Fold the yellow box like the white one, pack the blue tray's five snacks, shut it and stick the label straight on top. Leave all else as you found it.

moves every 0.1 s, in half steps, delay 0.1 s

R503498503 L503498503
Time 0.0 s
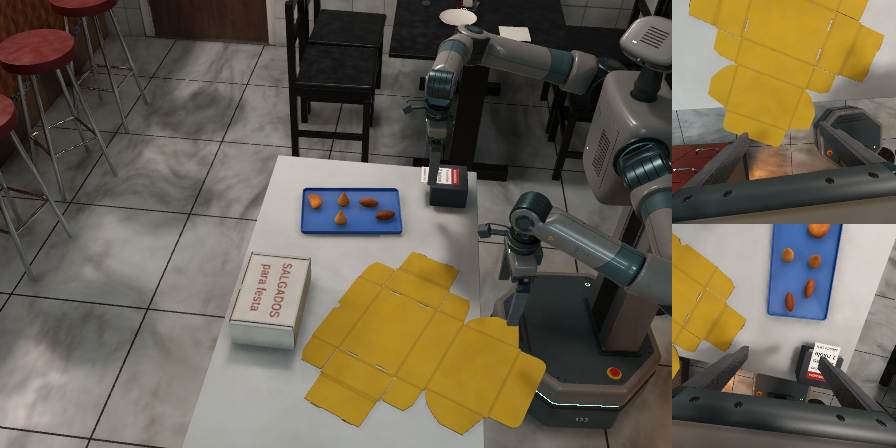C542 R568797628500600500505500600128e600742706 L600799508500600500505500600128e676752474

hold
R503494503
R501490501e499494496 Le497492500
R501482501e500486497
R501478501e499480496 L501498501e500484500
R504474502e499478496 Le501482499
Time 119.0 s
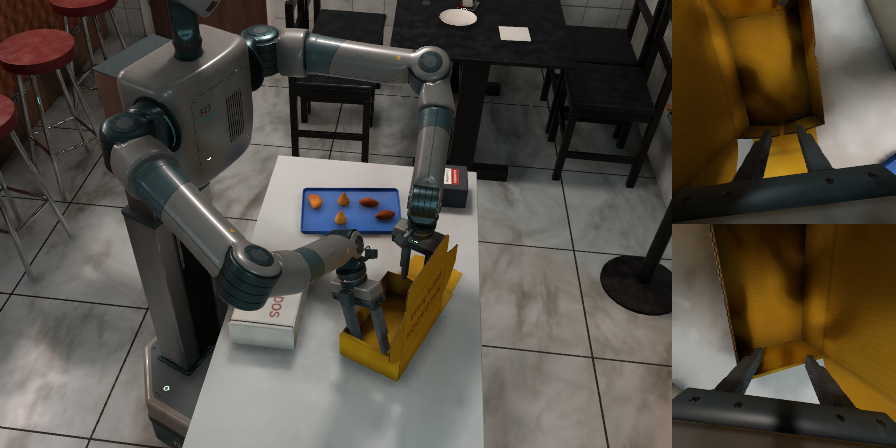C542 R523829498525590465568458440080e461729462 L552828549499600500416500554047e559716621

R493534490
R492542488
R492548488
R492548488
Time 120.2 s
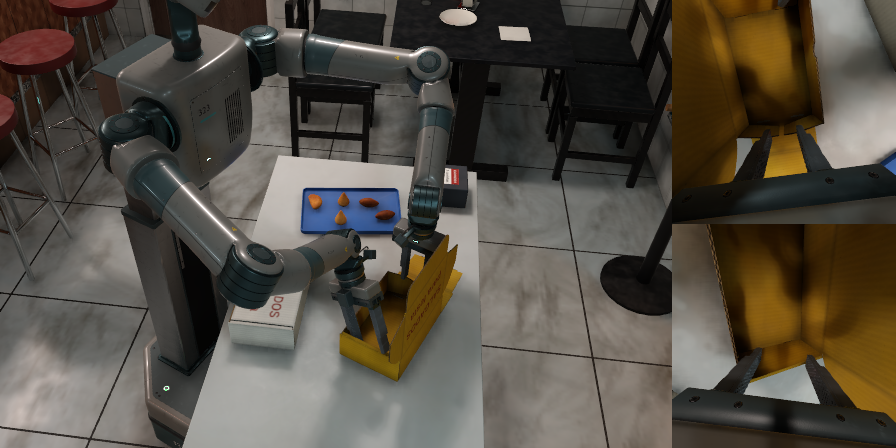C542 R524830498526589462567455440088e462730463 L552828549499600500416499554046e558716621

R529498489491516484500
R523508495489516483500
R513514496
R501516499
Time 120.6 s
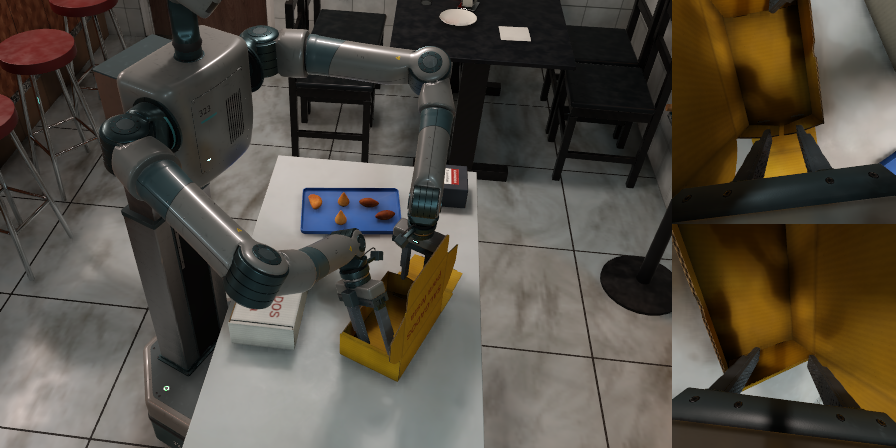C542 R528830496530585456558447438088e464733466 L552828549499600500416499554046e559716621

R499516499500498500500
R499510499500494500500
R499510499500492500500
R496510498501490501500
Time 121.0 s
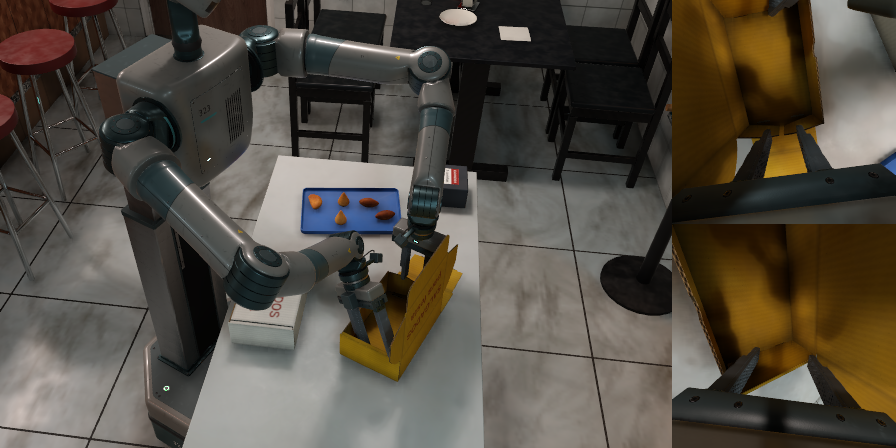C542 R527831496531584456559446439088e463734466 L552828549499600500416499554046e559716621

R496510498501490501500e495496494
R496510498503490503500
R497510500503492503500
R496510498503492503500
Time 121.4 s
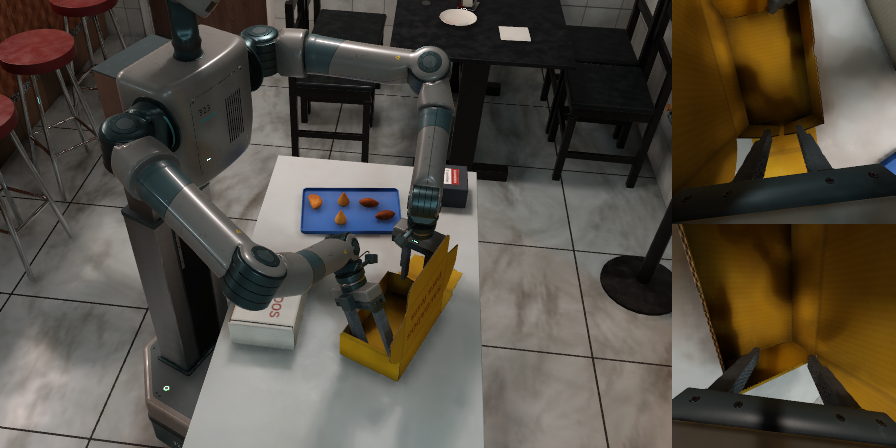C542 R527831496534583457561445443089e462733464 L552828549499600500416499554046e558716621

R497510497503490503500
R496512496503488503500
R495512494501488504500
R493512493500488506500
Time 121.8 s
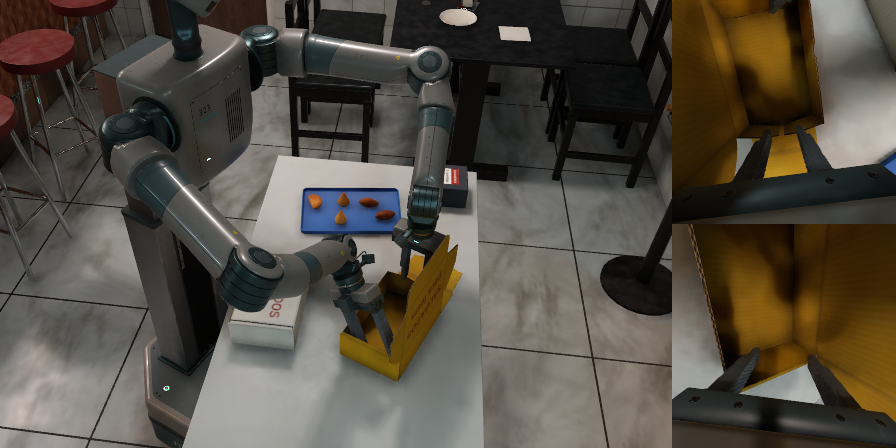C542 R527831496537584459563445444089e461732463 L552828549499600500416499554046e558716621

R492514491500490506500
R492514491500490506500
hold
hold
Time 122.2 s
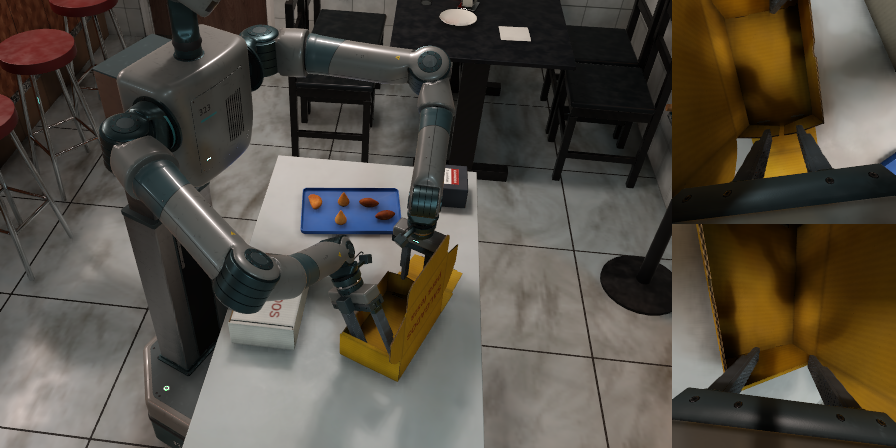C542 R527831496539584462565446446089e459732462 L552828549499600500416499554046e558716622

hold
R492518491497500508500
R493522493498504510500
R493528493503506511500
R492532494507504513500
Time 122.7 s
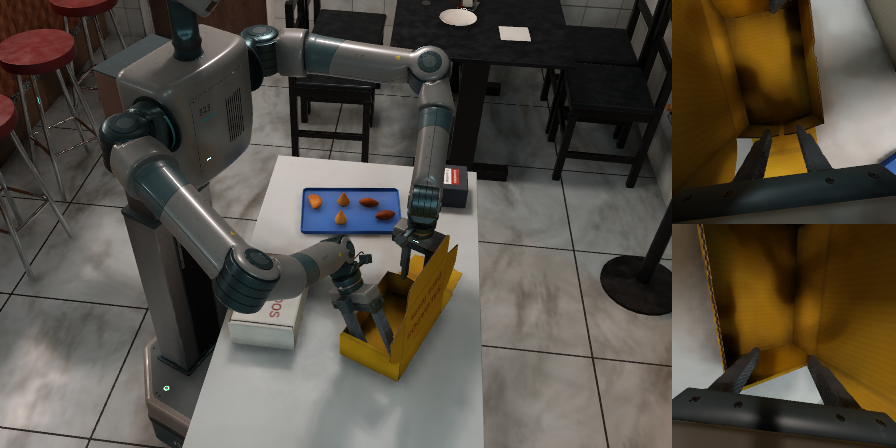C542 R527831496537584461565446446089e461732463 L552828549499600500416499554046e558716621

R492538494509504516500
R492544494512504516500
R490548493512504516500
R490552493512502516500
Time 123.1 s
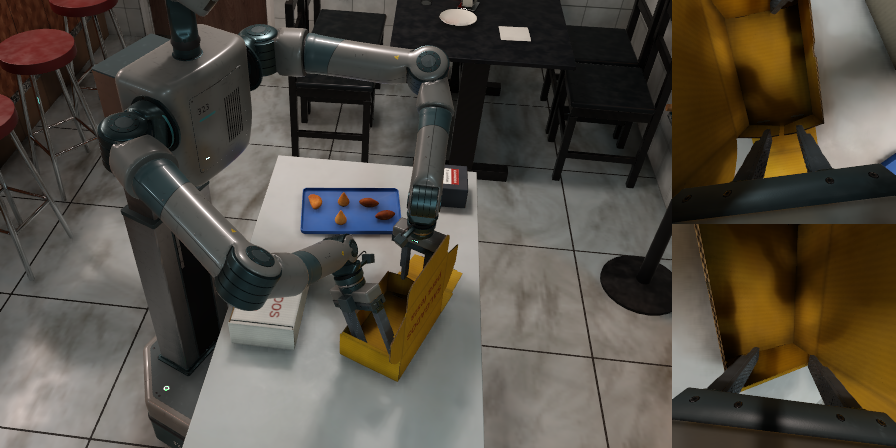C542 R527831496535585460565447445090e461732463 L552828549499600500416500554046e558716621

R489554491512502516500
hold
R490552493514502517507
hold
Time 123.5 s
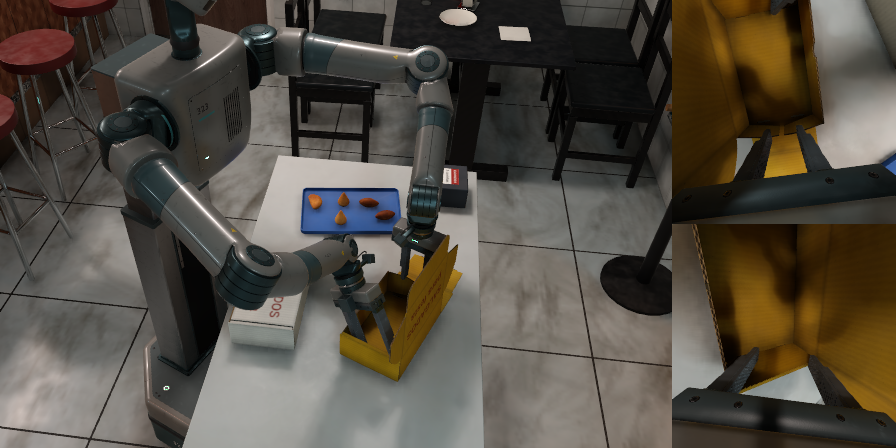C542 R527832496536584459564446445091e461733464 L552828549500600499416500554045e558717621

hold
R490552493516500517500
hold
hold
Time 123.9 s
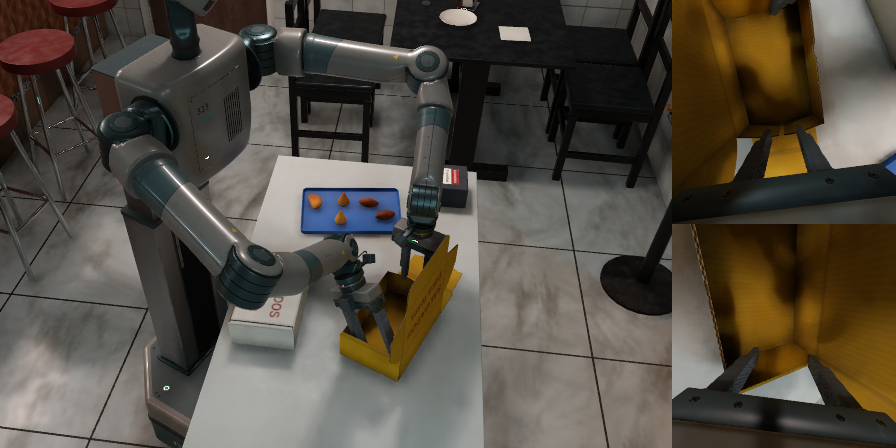C542 R527832496536584459564446445091e462733464 L552828549500600499416500554046e558717621

hold
R492536494514502517500
R493520496511504514500
R494500497512508513500e501484499
R496484498511514512500
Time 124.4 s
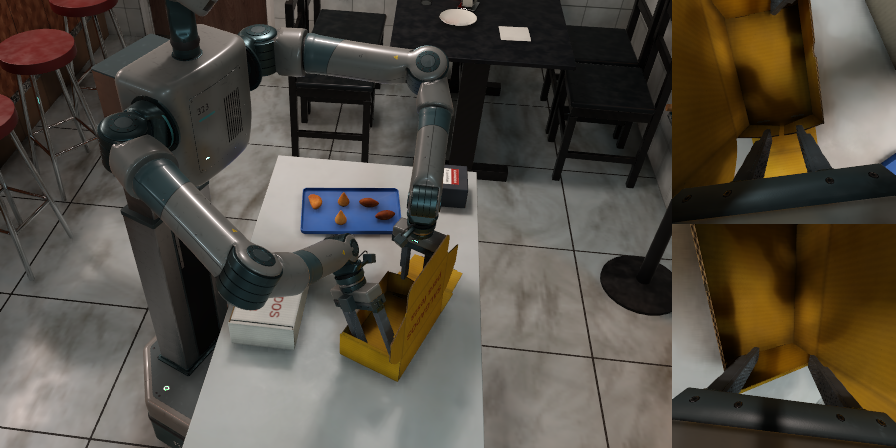C542 R527831497534585460564447444090e462732464 L552828549499600500416500554046e558716621

R497466500514516512500
R497456503512520510510
R498460504515530505500
R497476503520546503492
